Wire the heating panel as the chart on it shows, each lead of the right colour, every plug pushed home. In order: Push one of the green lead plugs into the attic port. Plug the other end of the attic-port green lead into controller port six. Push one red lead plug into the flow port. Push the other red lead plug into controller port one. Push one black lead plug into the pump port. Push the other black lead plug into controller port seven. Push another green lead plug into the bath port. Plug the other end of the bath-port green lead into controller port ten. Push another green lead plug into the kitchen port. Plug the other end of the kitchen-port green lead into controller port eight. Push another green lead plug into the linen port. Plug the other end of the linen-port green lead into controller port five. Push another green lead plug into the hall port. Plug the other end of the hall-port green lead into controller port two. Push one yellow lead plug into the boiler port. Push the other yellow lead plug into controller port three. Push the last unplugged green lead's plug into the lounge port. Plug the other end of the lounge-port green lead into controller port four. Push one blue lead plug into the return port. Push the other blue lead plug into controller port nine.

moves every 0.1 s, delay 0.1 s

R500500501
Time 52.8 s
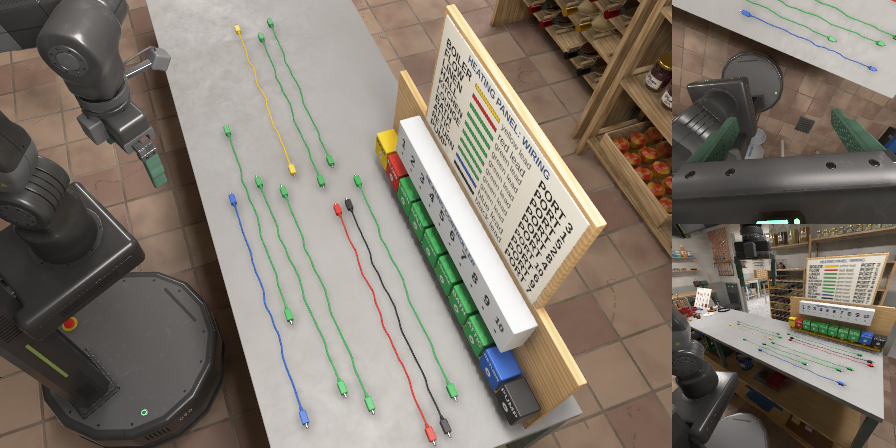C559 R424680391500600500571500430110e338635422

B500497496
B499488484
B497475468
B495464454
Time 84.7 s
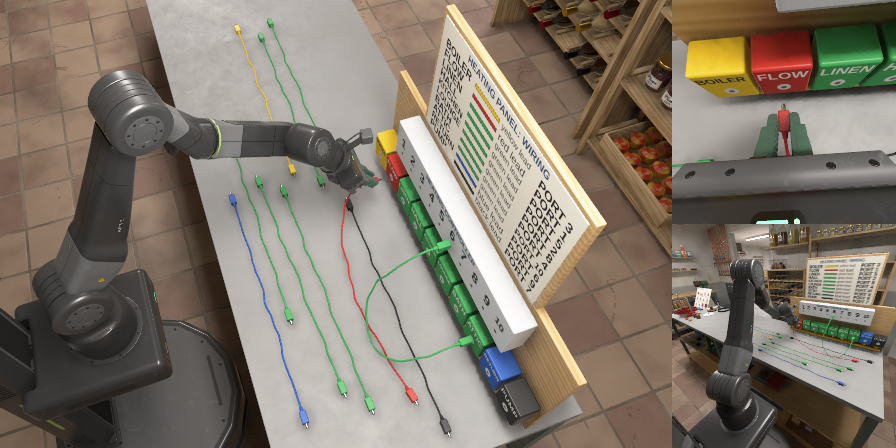C559 R522773448558579520533500406013e422671407

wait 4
R500499499
hold
hold
hold
R505499500
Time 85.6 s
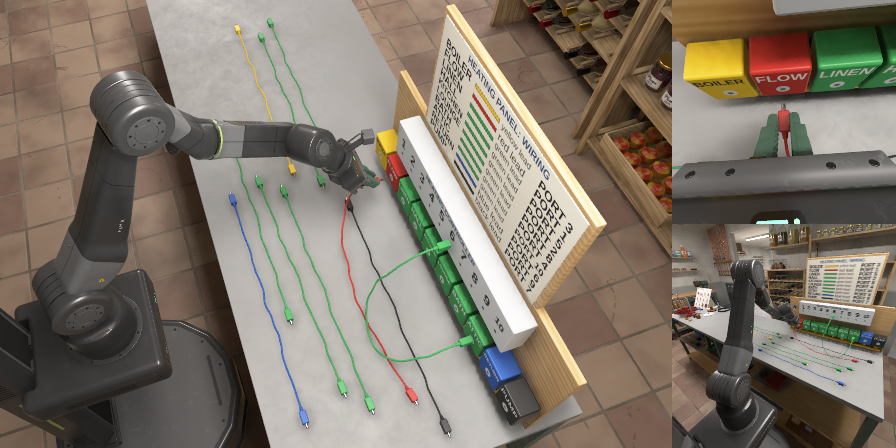C559 R523773448558579520533500406013e422671407

R510499501
R510500502
R507499502
R505498502
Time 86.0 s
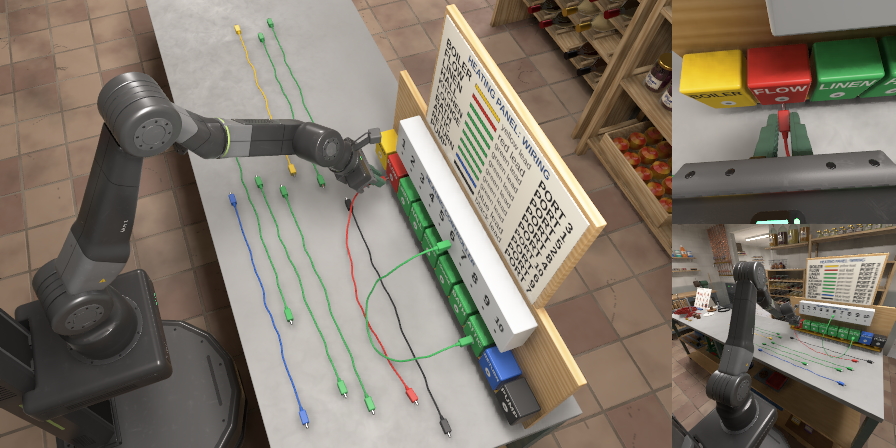C559 R527773449558579520533500406013e424672408

R505499501
R505499501501501499500
R507500501
R508500502500500498500
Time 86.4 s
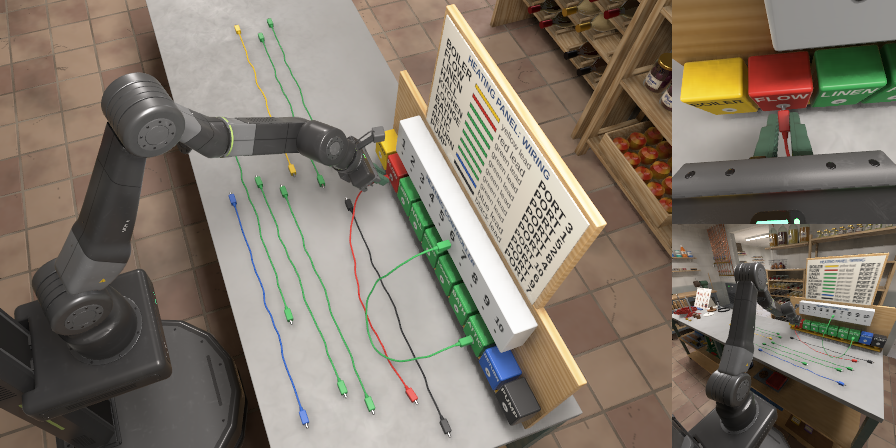C559 R528773449558579521533500406013e426673408

R509500502
hold
hold
hold
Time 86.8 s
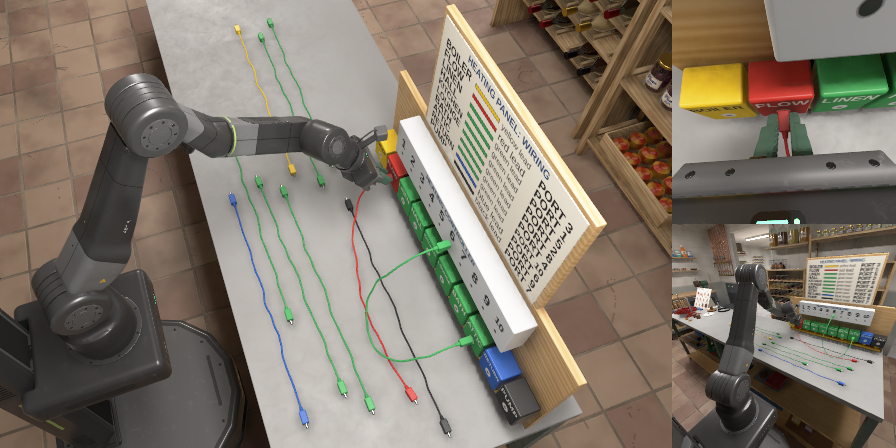C559 R530773450558579520533500406013e426674409

hold
R502500500
R500500499500500500513
hold
R500500499
hold
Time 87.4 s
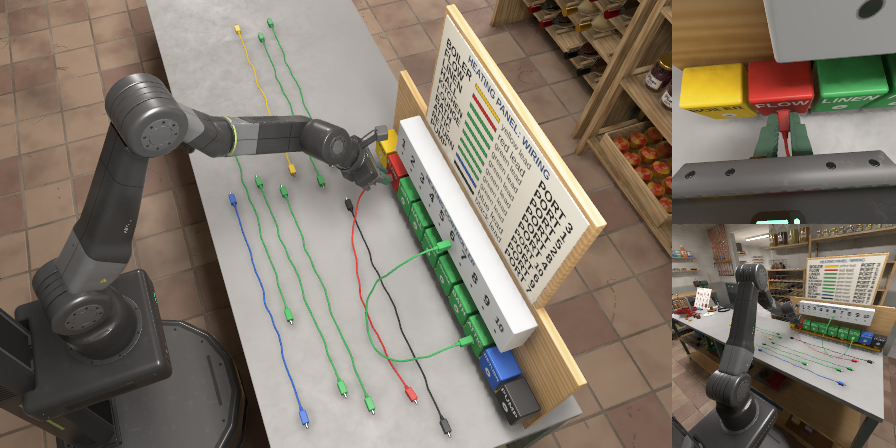C559 R530773450558579520533500406026e426674409

R498498499
R494492498
R490485496
R482476491500501500500
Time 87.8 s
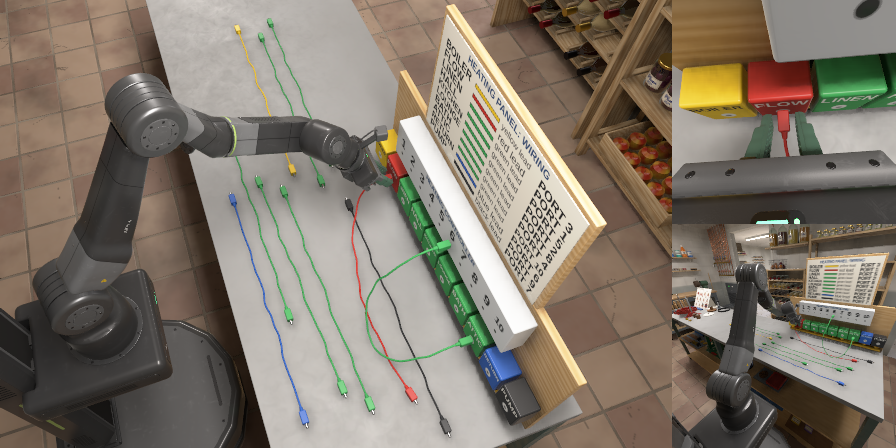C559 R529771449558579520533500406026e424672407

R476471484500502501500
R478472468500507502500
R485477451500513502500
R492483441499517503500
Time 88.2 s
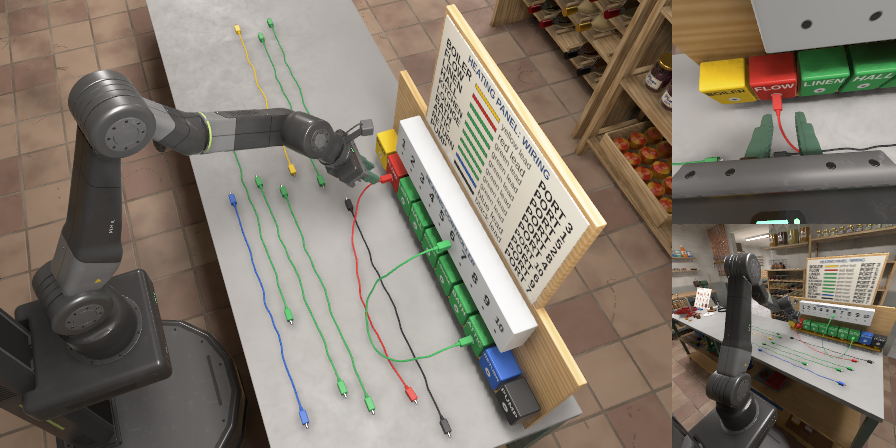C559 R520760439558580516526500403026e413663398

R496486437499519504500
R497488437500519504500
R497488437500519503500
R497488437499519503500
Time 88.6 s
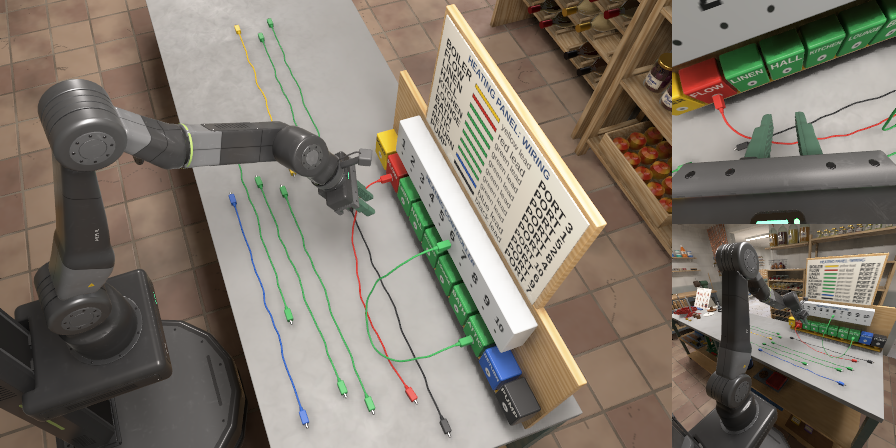C559 R518753409556583498495501400026e408660389

R497487437500519503500
R498488437500519504500
R499491437500519504500
R506499438501520503500
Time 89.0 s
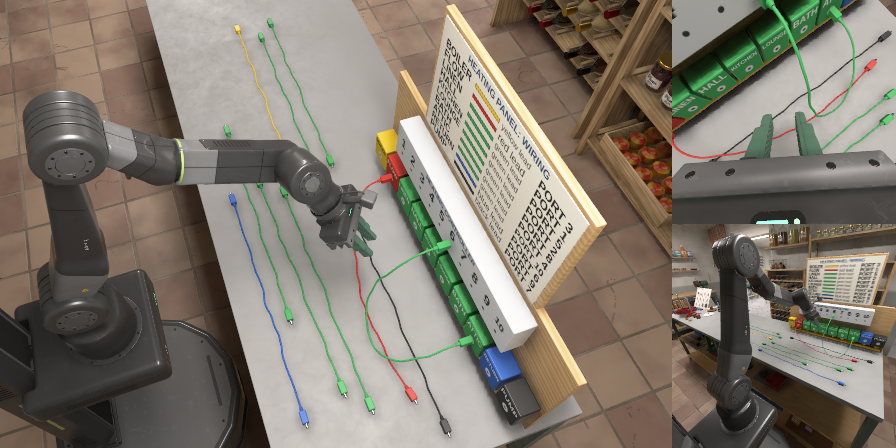C559 R517749382548586484468501405026e407658382

R513507440501520503500
R520515444501520503500
R523520447501520503500
R525522448501519503500
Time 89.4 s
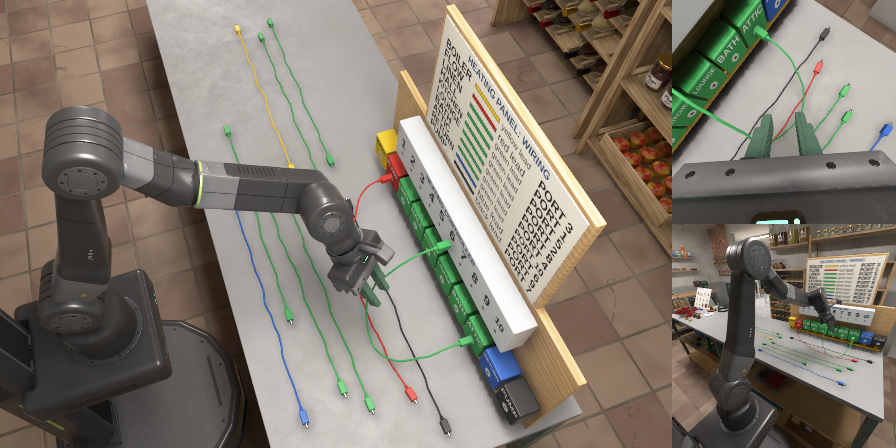C559 R523753360539588475444501417026e420663378

R525523449502519503500
R523527451502519502500
R520531456501517501500
R514535470501513501500
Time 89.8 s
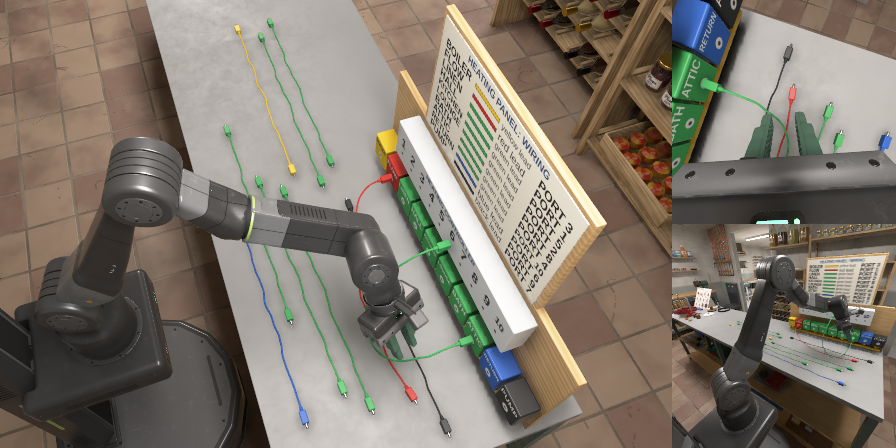C559 R535766336526591467421500438026e438674371

R507536484501509501500
R502530494500506500500
R500522499500503499500
R499511501
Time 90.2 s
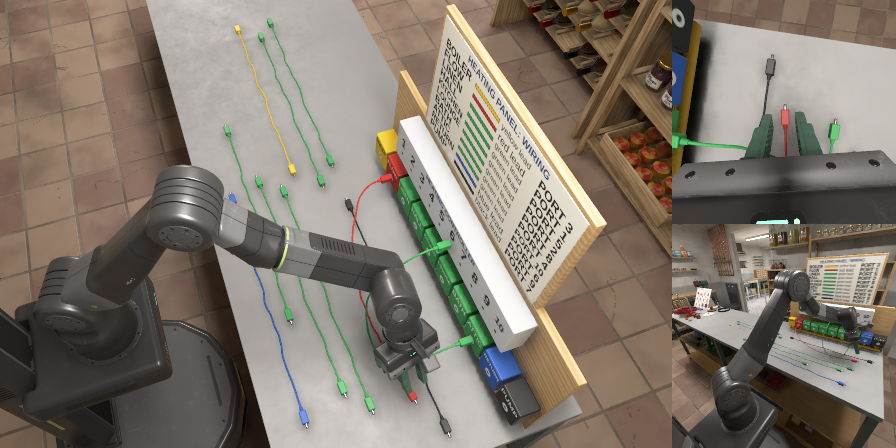C559 R537779331522591466416500446026e446681369

R499503501500500500500
hold
hold
hold
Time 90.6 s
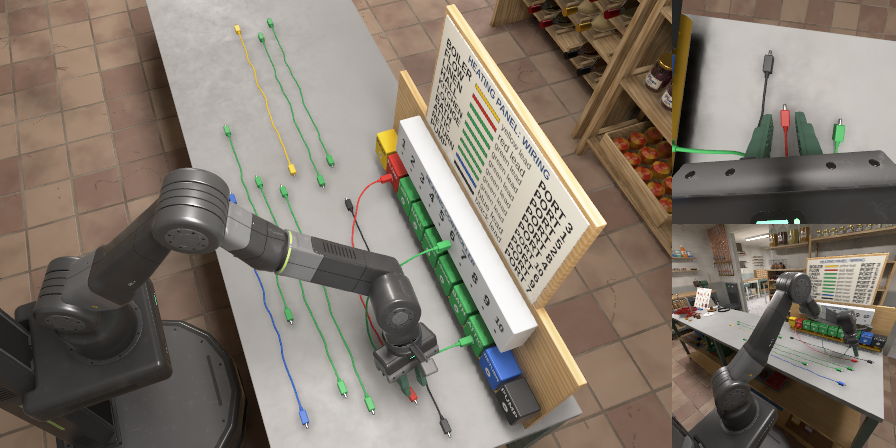C559 R537781332522591466415500447026e447682369

hold
R498498501
R498498502
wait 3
R499506500500501500500
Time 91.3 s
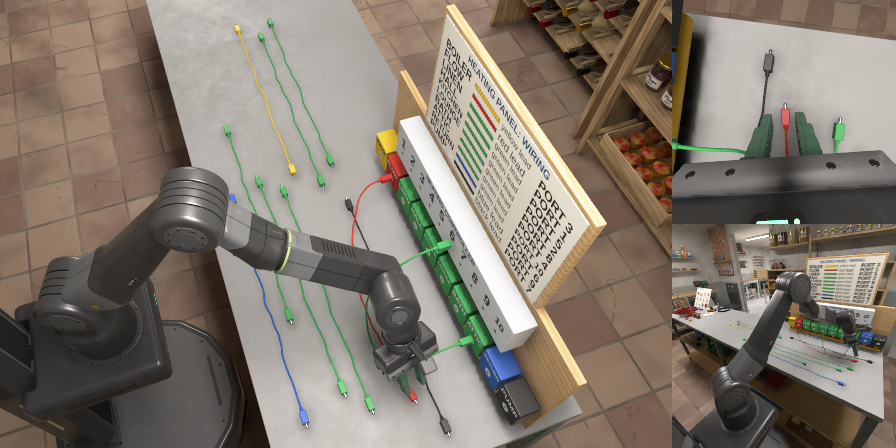C559 R537780332522591466415500447026e446682370

R500514500500502500500
R500519500500503500500
R499520501500503500500
R499518501
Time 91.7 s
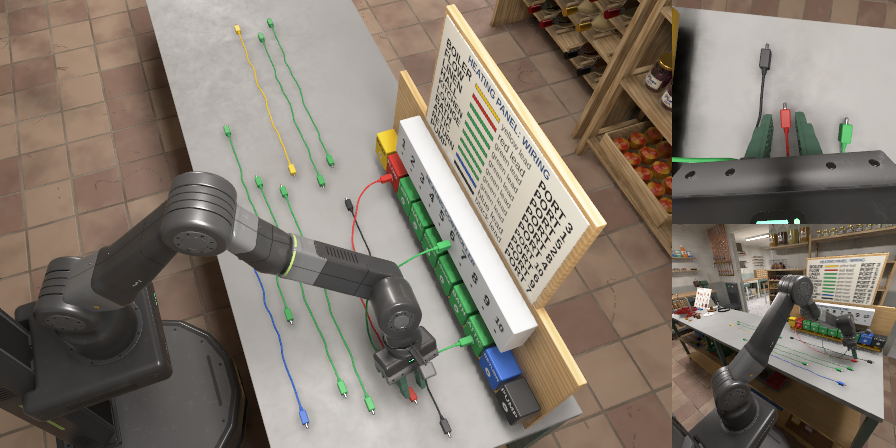C559 R538788332520592465413500450026e450685370

R499514501
R498510500
R499506500
R499502501
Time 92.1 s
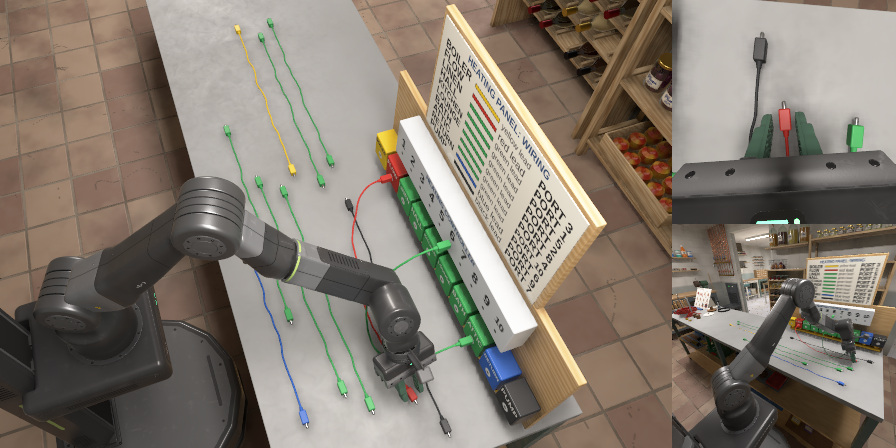C559 R538793332520592465413500450026e452687369

R499500501
hold
R499499500500500500474
hold
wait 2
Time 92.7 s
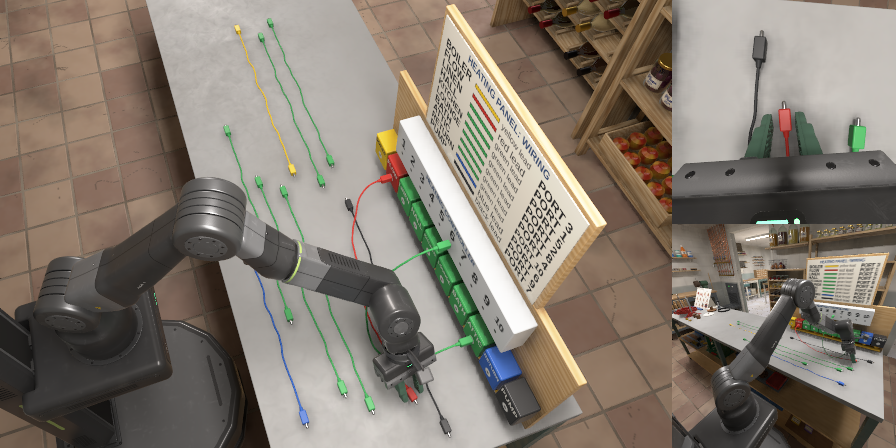C559 R538794332520592465413500450014e452688369

hold
hold
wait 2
R495487499500499499500
R488474499500496500500
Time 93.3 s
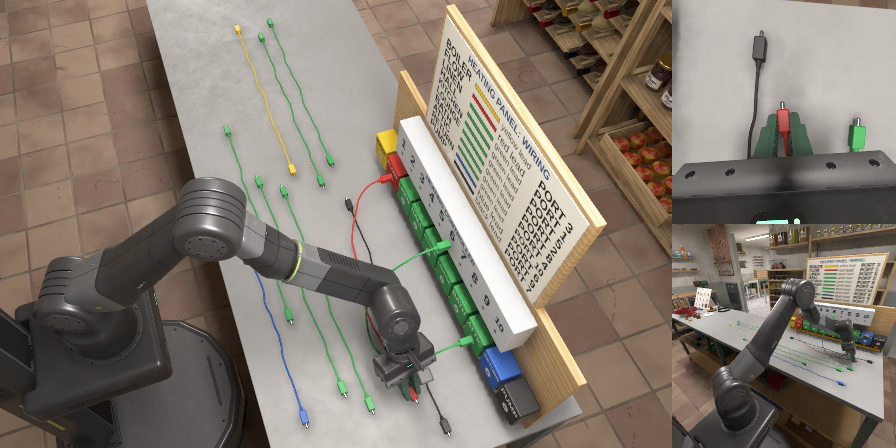C559 R537790332521591465414500449013e451686369

R476464502500492500500
R466463506500489500500
R457468514500485500500
R453475524500483501500
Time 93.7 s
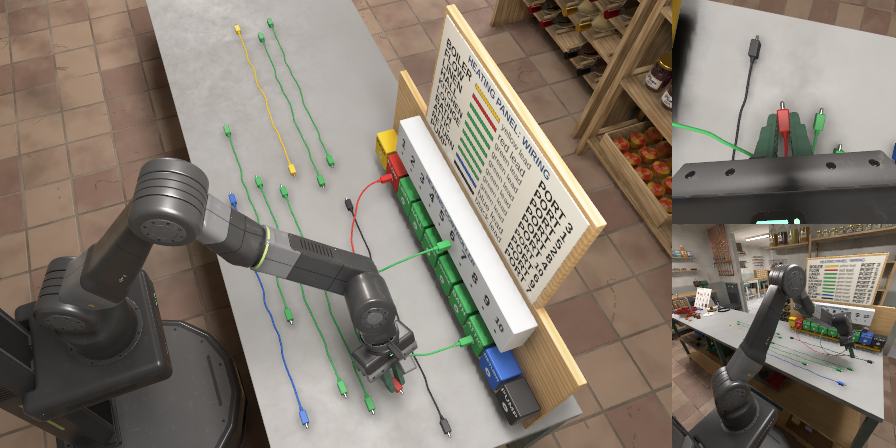C559 R524778334526591469423500436013e434672370

R458476535500482501500
R468473542500481500500
R476471548501481500500
R480470551501482501500
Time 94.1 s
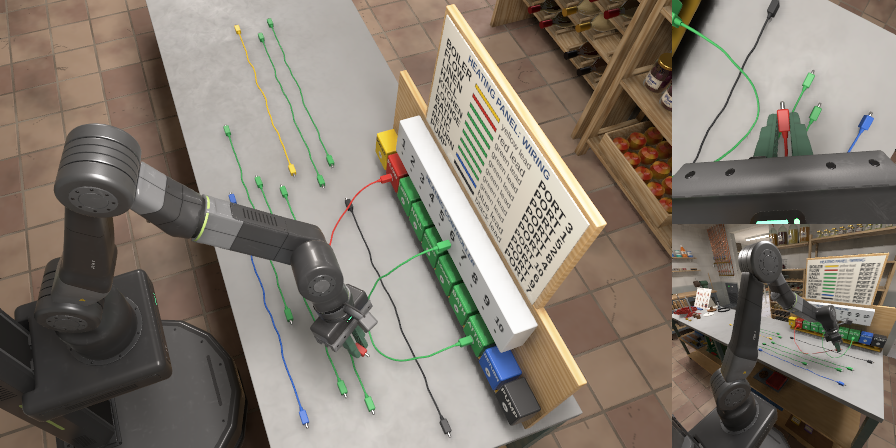C559 R509766352534591478444500417013e414661375

R484470553500481501500
R488472554500481500500
R495475556501481500500
R501477558501481500500
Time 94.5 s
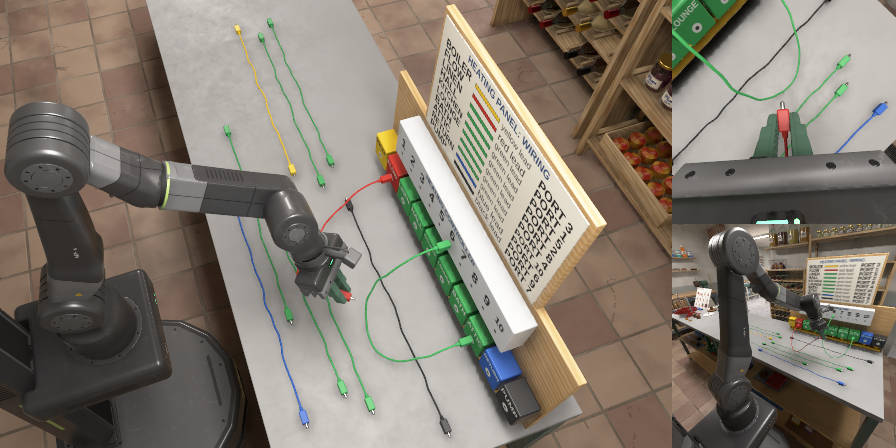C559 R504754375539591488469500405013e401656379

R505479560500481500500
R506481561500481500500
R506481561501481500500
R506481560501481500500
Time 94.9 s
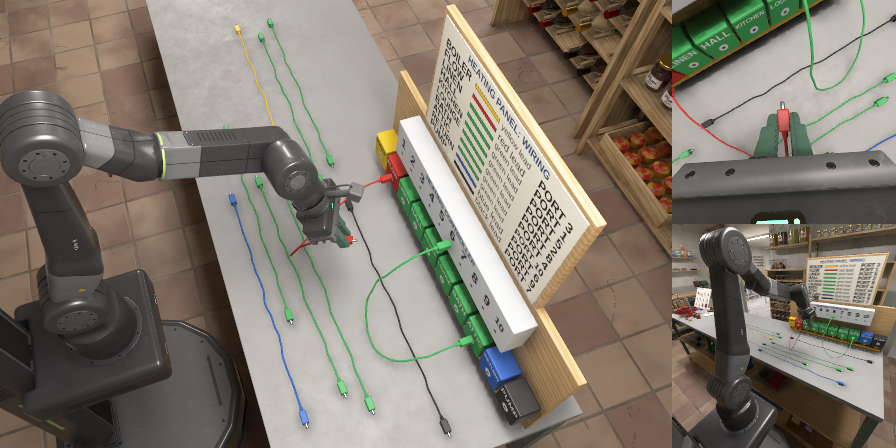C559 R506746401541591499497500400013e399656383

R506481560501481500500
R507482560501482500500
R514486557500483500500
R522492552500485500500
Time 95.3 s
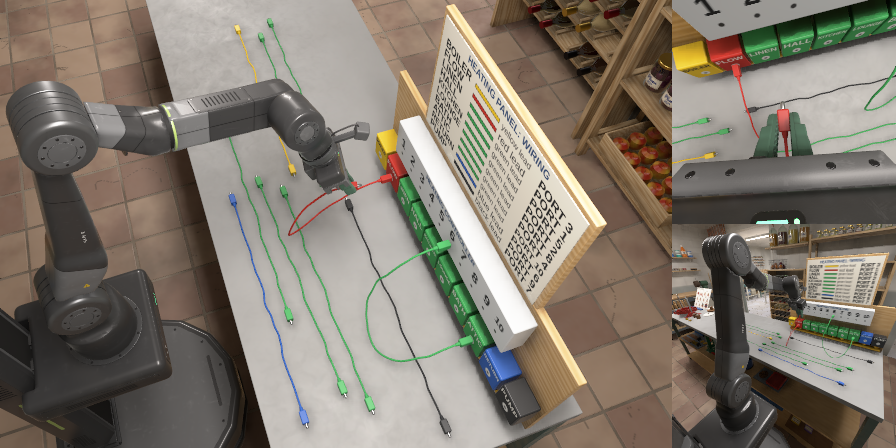C559 R510738426539591510524500403013e404658390

R530501538501491500500
R533508523501496500500
R528509512
R520506507
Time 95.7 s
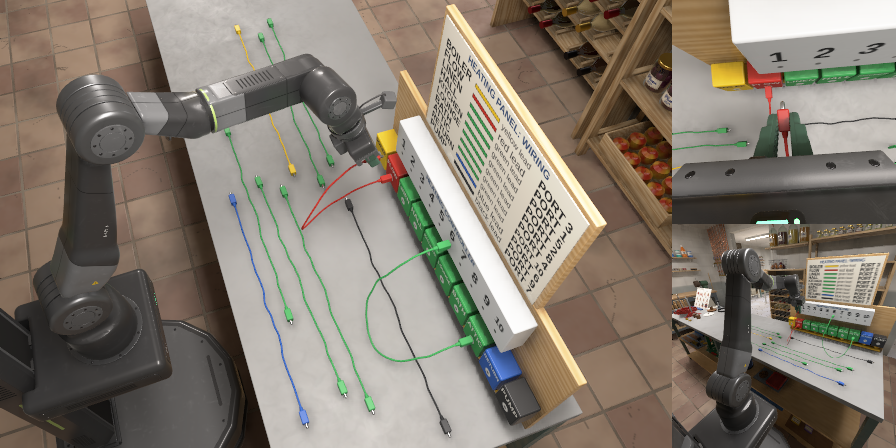C559 R523741439537592513533500406013e416665399

R510502503
hold
hold
hold
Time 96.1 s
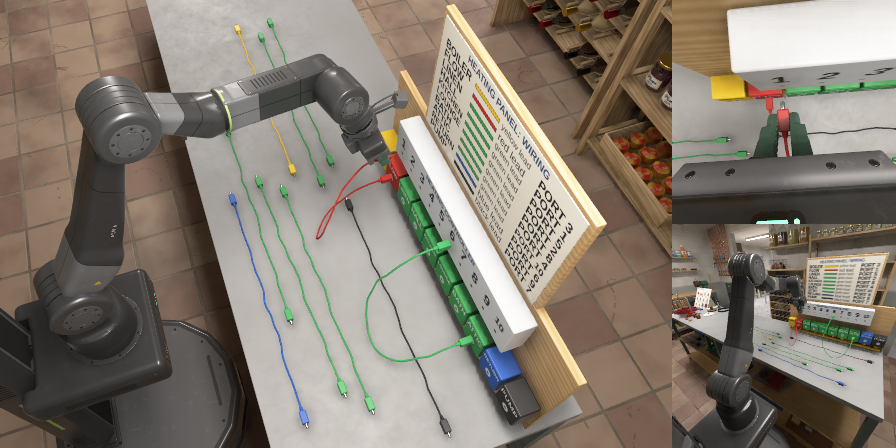C559 R525742439538591513533500406013e419667400

hold
hold
R499500499
R499500498
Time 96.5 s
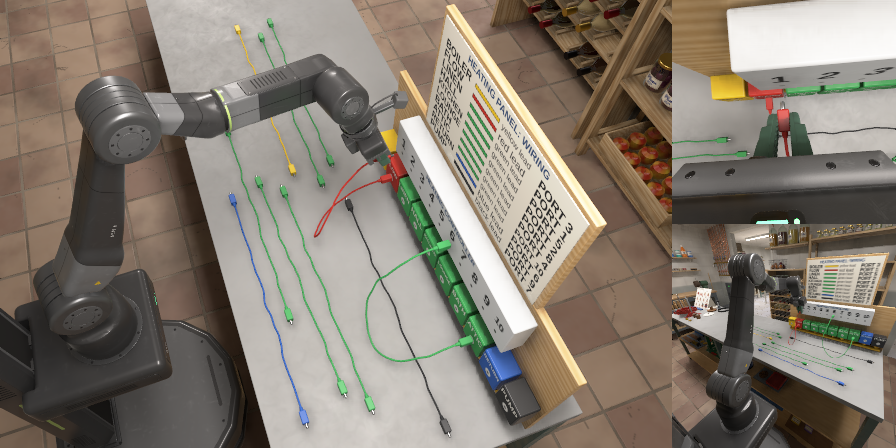C559 R525742439538591513533500406013e419667400

hold
hold
hold
R505499501
R510499503
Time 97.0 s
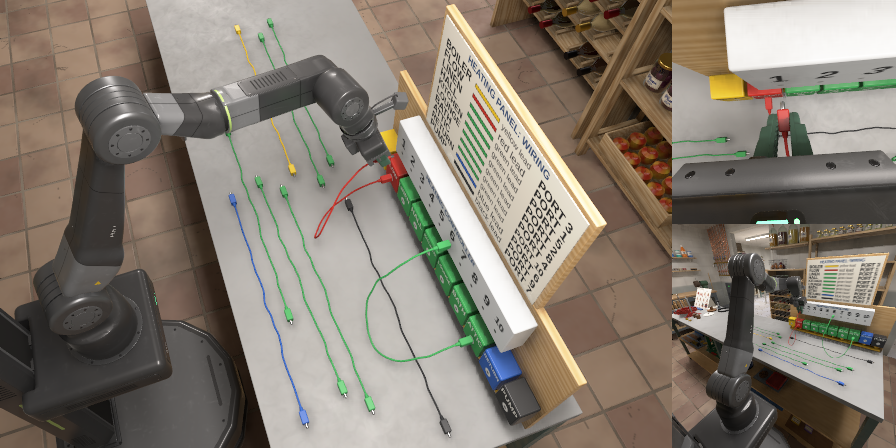C559 R527742440538591513533500406013e420667400

R510500503
R507499502
R505498501
R505499501
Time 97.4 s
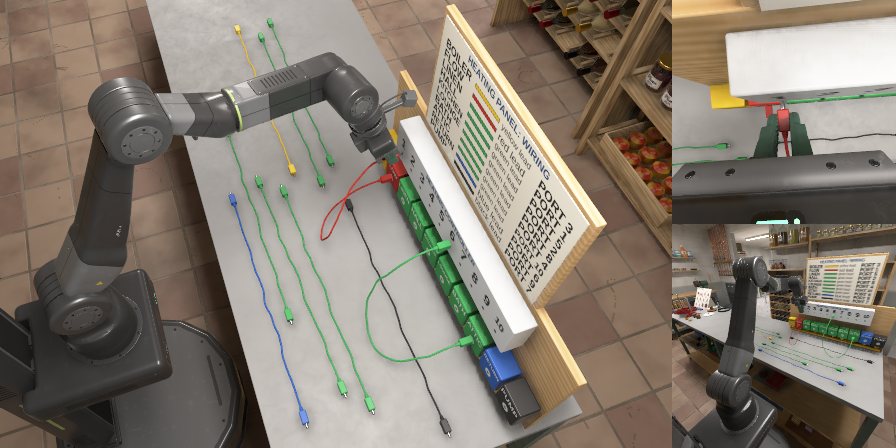C559 R530742441538592514533500406013e423669402

R506500501
R507500502501500498500
R508500502
R509500502
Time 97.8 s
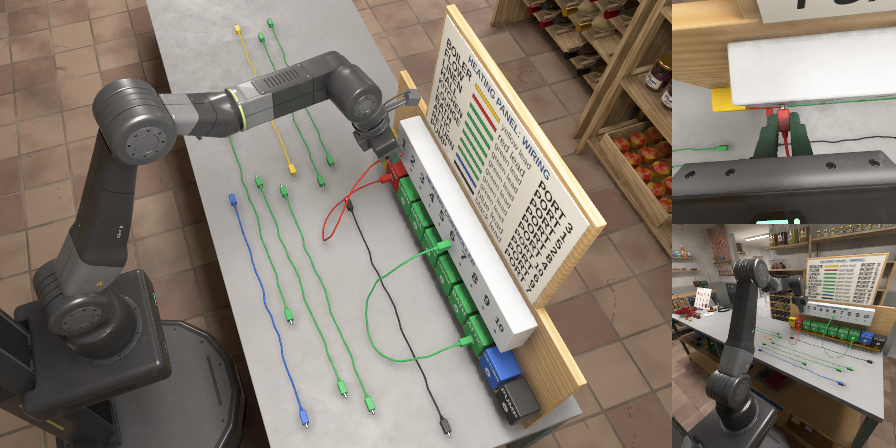C559 R531742441538591514533501406013e424670402

R509500502
hold
hold
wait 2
R503500500
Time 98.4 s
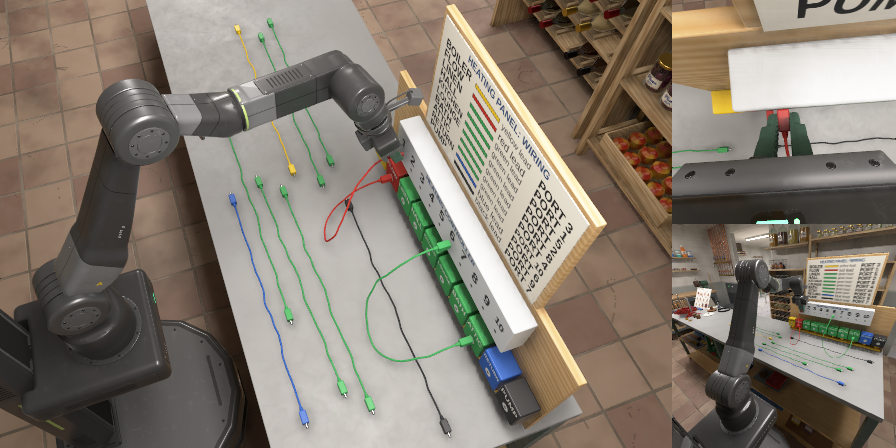C559 R532742441538592514533501406013e425671403

R500500499500500499513
hold
R500500499500500500500
hold
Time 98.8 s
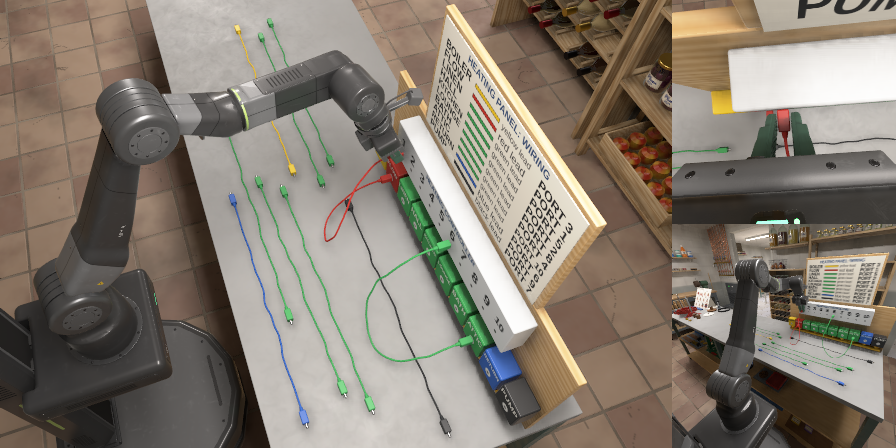C559 R533742441538592514533501406026e425671402

R498497499
R494492497
R490485496
R482477492500501500500
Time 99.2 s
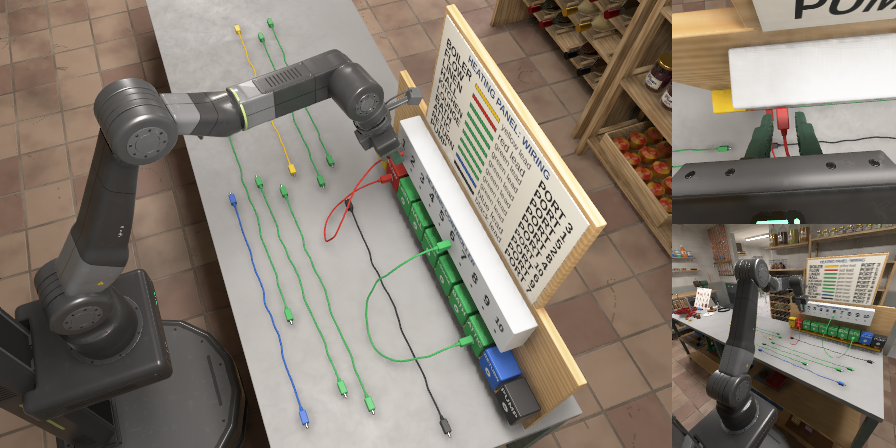C559 R531739441538592514533501406026e423669401

R475474485500502499504
R475483467500507499500
R481497450500512498500
R489508442501515497500
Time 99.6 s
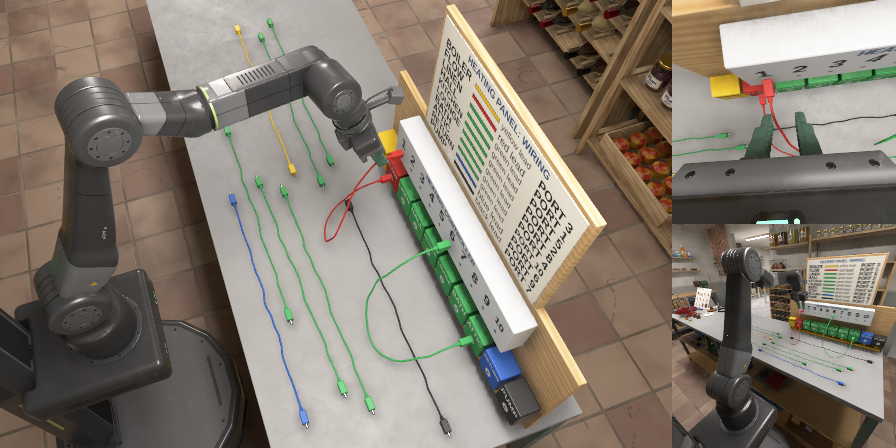C559 R521733424542590509520500402030e411662393

R493513440501516497500
R494514439500516498500
R494514440500516498500
R494514440499516497500
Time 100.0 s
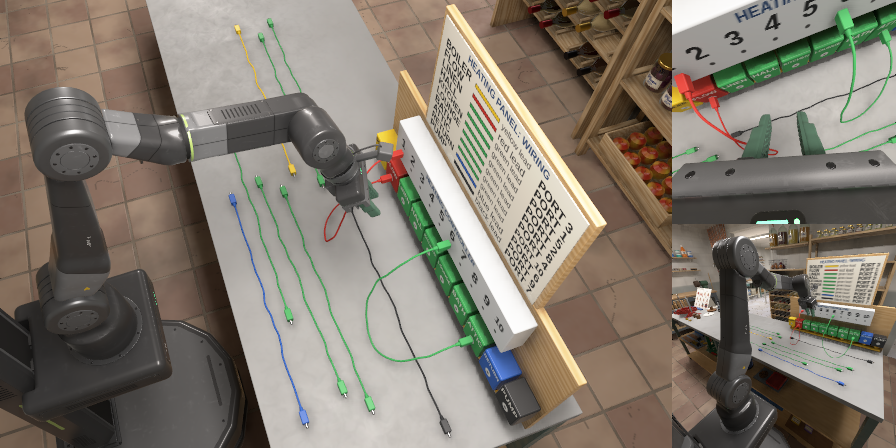C559 R519739401546589501499501400030e406658385

R495515440499516497500
R499515441499517497500
R506515441499518497500
R516516444499518497500
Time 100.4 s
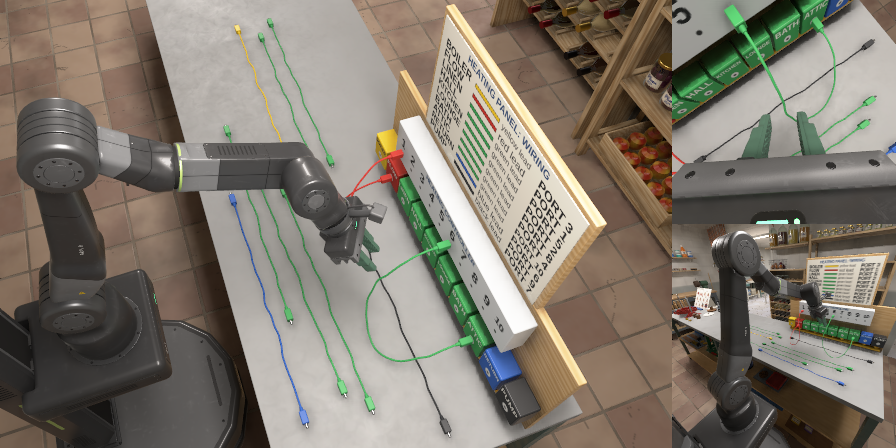C559 R520746372548587486471501404030e406658380

R525517447498517497500
R530517449498517497500
R531516450498517496500
R531516450498517497500
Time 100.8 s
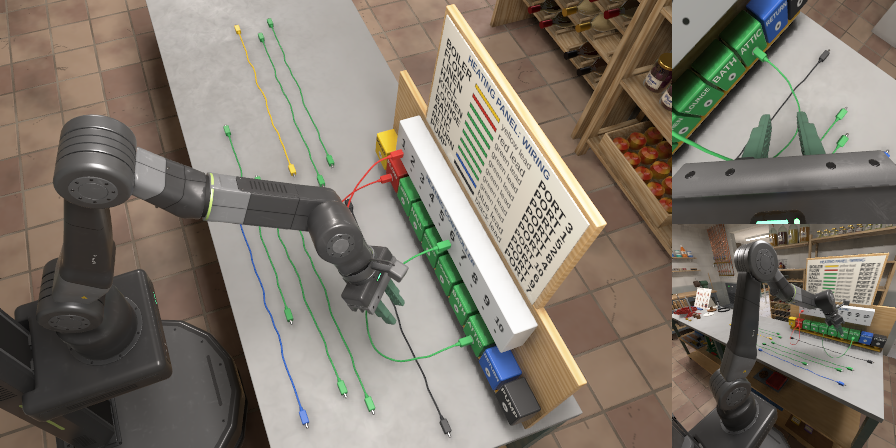C559 R531753352547584474450501413030e421664376

R531516450497517497500
R531516449497518497500
R531516450497518497500
R529520452497517497500
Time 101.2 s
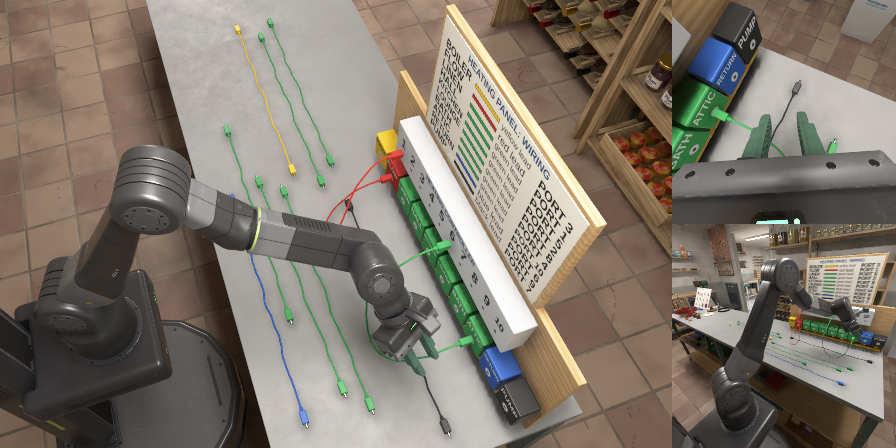C559 R545761330541582460429500429030e439675370

R526525456497516497500
R518531469498513498500
R510535484498509499500
R504530494498505499500
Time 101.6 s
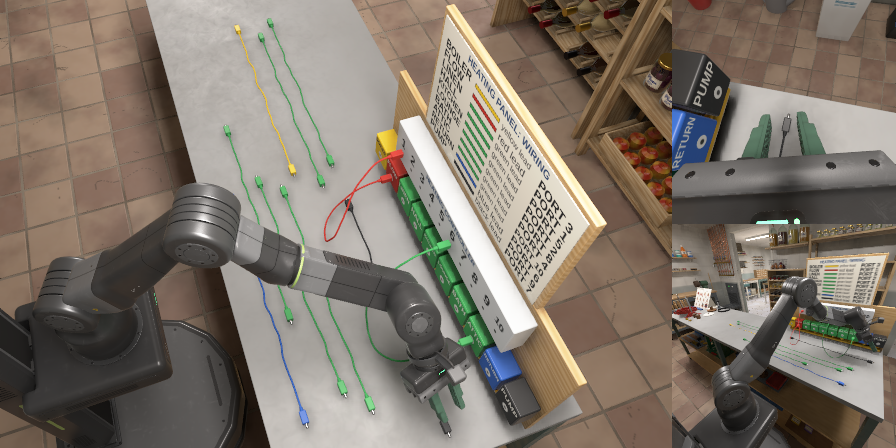C559 R553774316533580450417500444030e453688365

R501522499499503499500
R499511500
hold
hold
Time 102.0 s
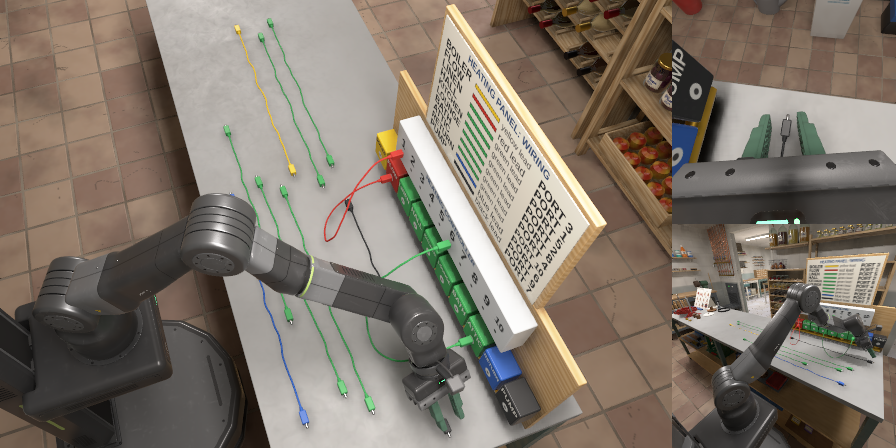C559 R553780315533579448415500447030e455691365

hold
hold
hold
R499498502
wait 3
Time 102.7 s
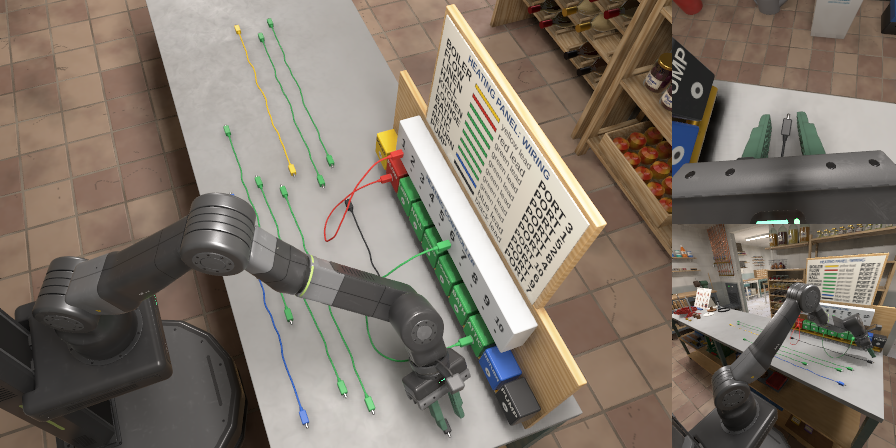C559 R553780316533579448415500447030e455691365

R498506501
R498514501
R499519502500501500500
R499519502
R499518501
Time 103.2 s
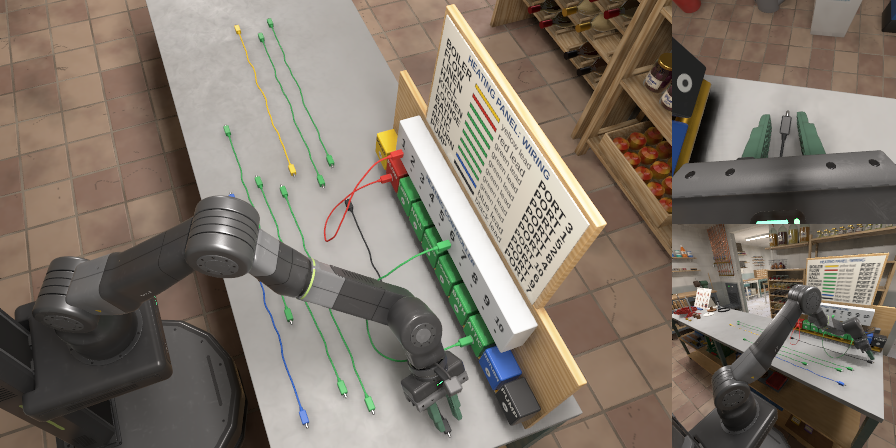C559 R553787316532579448415500447030e458695365

R499514500
R499510501
R498506501
R499502501
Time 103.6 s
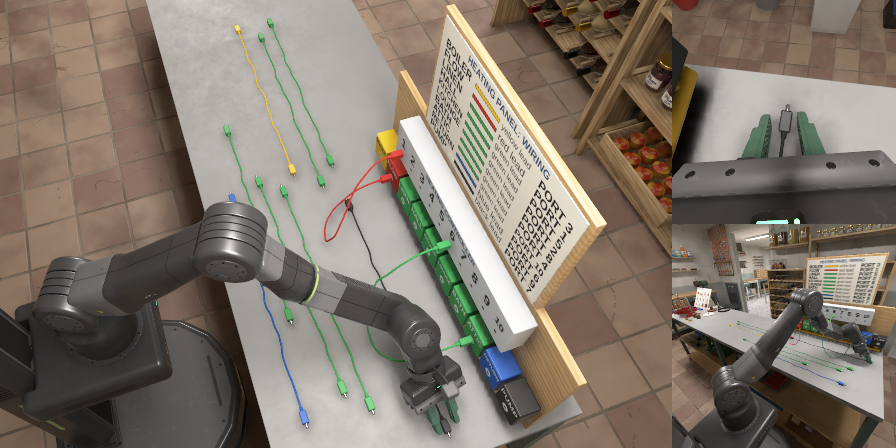C559 R553793316532579448415500447030e460697365

hold
hold
R498499500500501500470
hold
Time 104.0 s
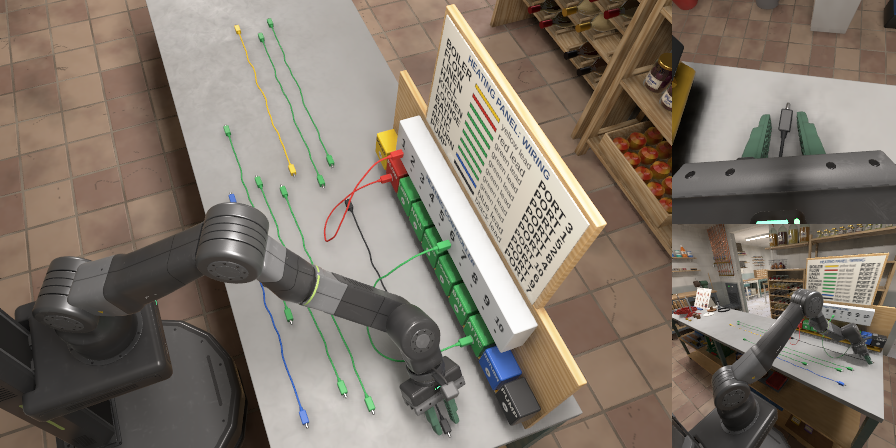C559 R553793316532579448415500447030e460697365

hold
hold
R499499501
hold
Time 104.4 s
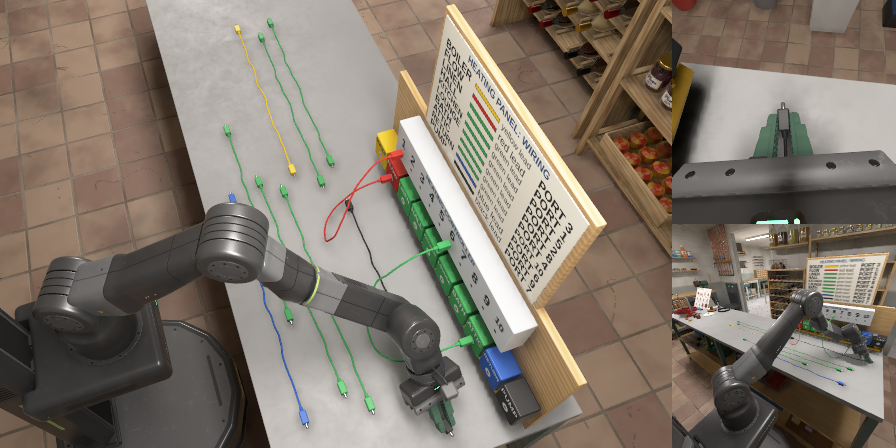C559 R553793316532579448415500448013e460697365

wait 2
R499486500500499500500
R499471500500498500500
R498454500500497500500
R494447499501495500500
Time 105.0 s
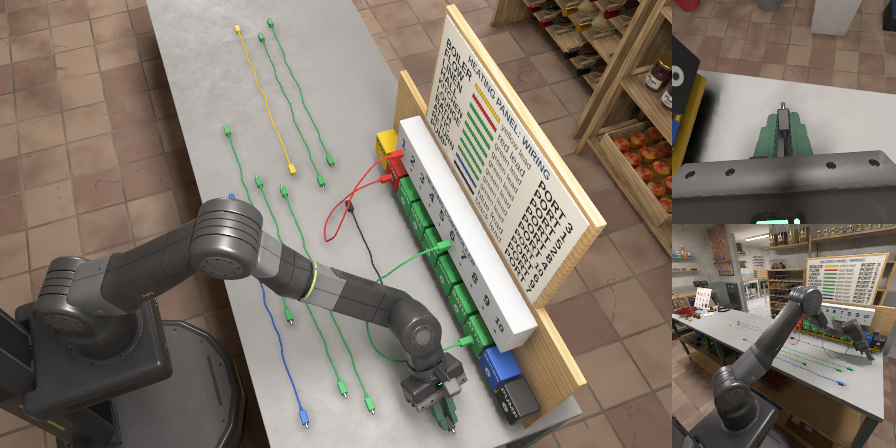C559 R553782316533579449416500446013e456692365

R479450493502492501500
R464459486503489502500
R453470482504488503500
R447479481504487504500
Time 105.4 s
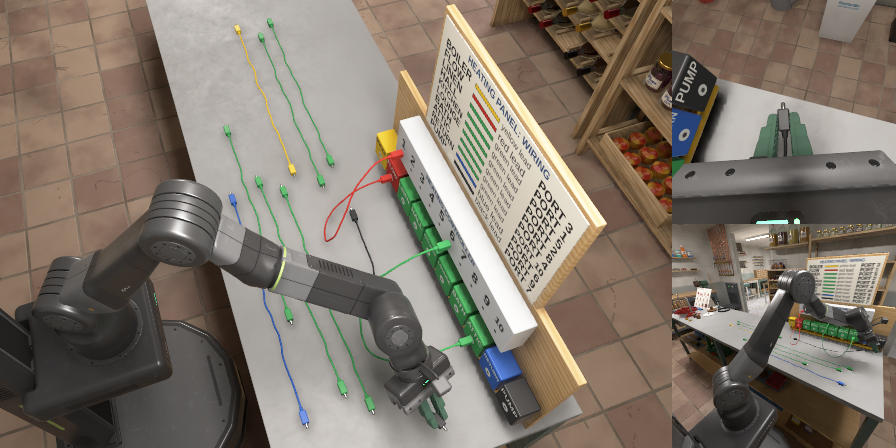C559 R540765311538582458425501433013e439676362

R445483480504487505500
R444482479504487505500
R444482479504486505500
R444483480503486505500
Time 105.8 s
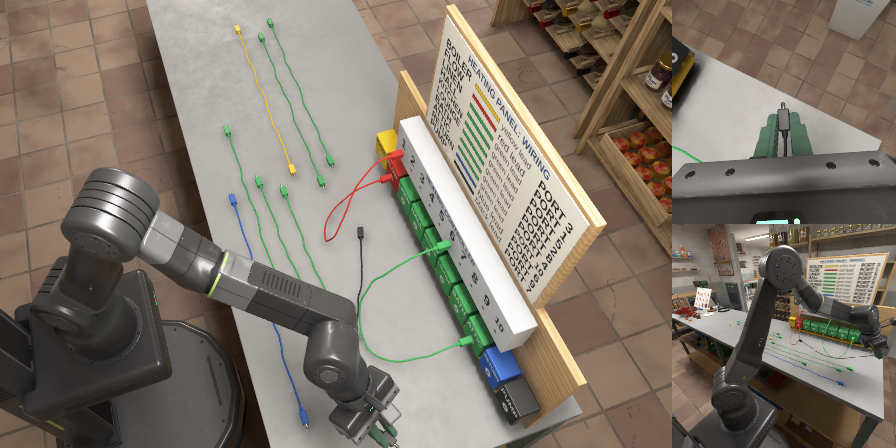C559 R516757301540587471441501419013e420664357

R444483480503487505500
R444482480503487506500
R444482479503486506500
R451485481502485506500
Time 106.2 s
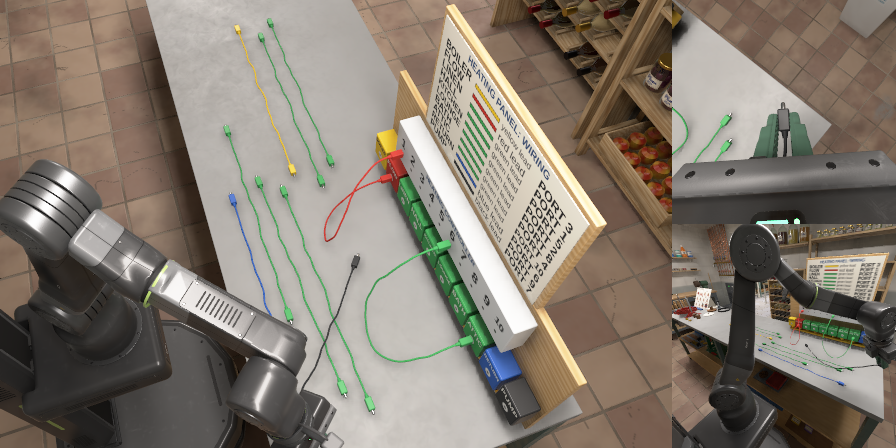C559 R492750292539591483459501409013e403658356

R485495493500482502500
R523506506499481499500
R547514515499483496500
R556516519499484494500
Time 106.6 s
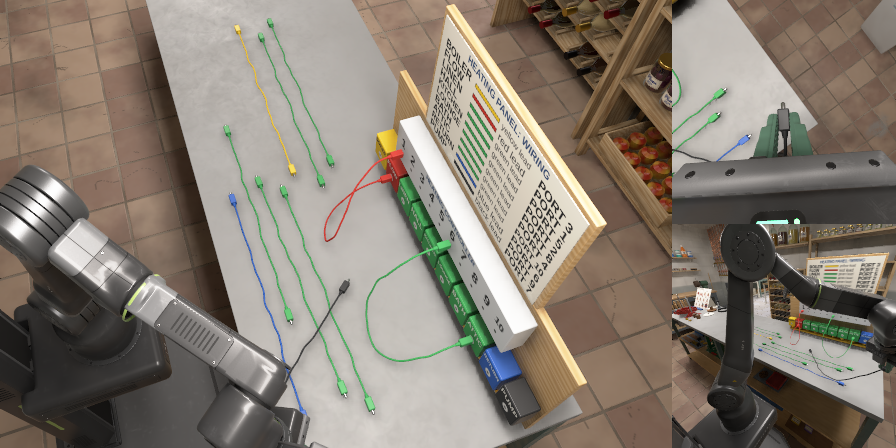C559 R497751293543590493484500401013e407660352

R558516520500485493500
R559516520500486493500
R558516520500486493500
R558516521500486493500
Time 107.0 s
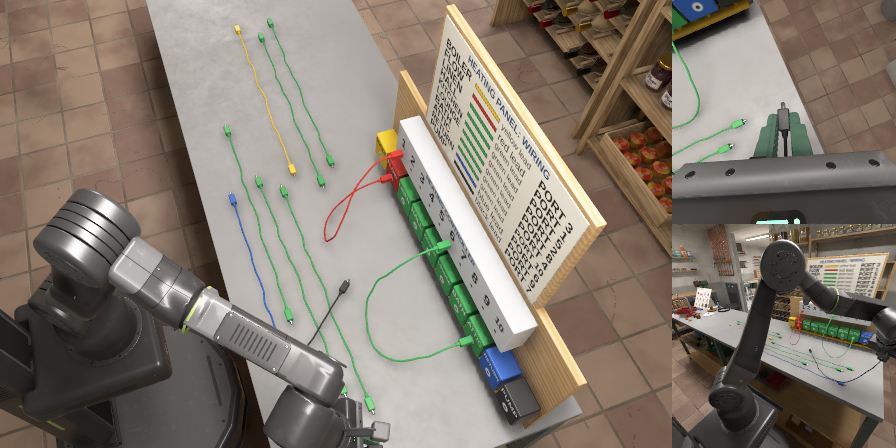C559 R522759301551586503506500400013e423668348

R558516521501486493500
R557516520501486494500
R556517520501488494500
R555518519502490495500
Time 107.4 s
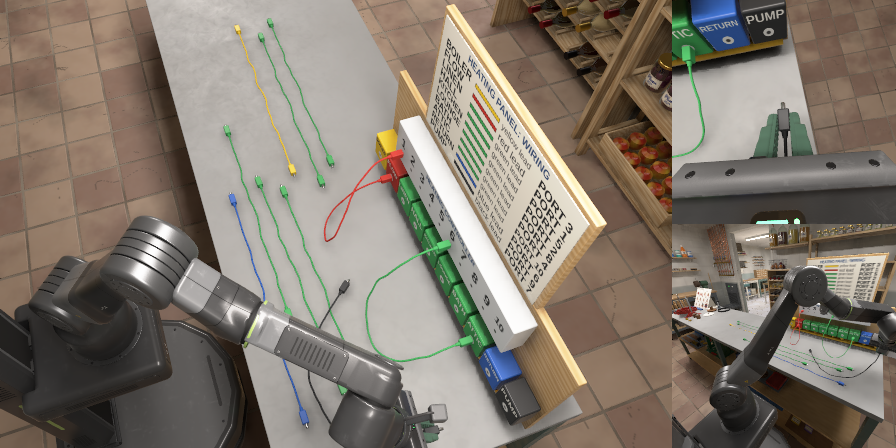C559 R547766310556581515526500404013e441681345

R549517518501493496500
R540515515
R529510512500499499500
R520507507
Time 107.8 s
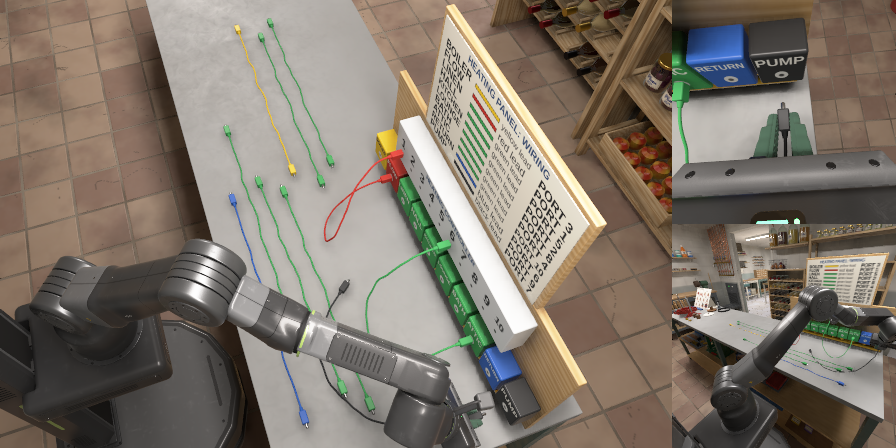C559 R565773316557579520533500406013e454694345

R510504504
hold
hold
hold
